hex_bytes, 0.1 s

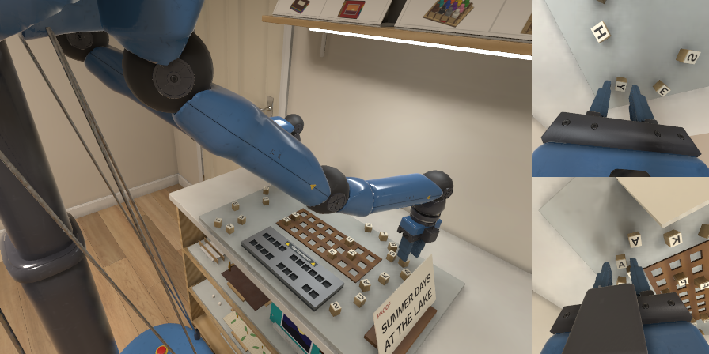R 428 597 628, 0 100 0, -93 0 -38, 35. L 110 597 1002, 0 100 0, -97 0 -24, 35. Base. Camera 1502, 2 51 86, 100 -4 0

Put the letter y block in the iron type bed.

800800800800800800A207F081484B8018007E3A20800800800
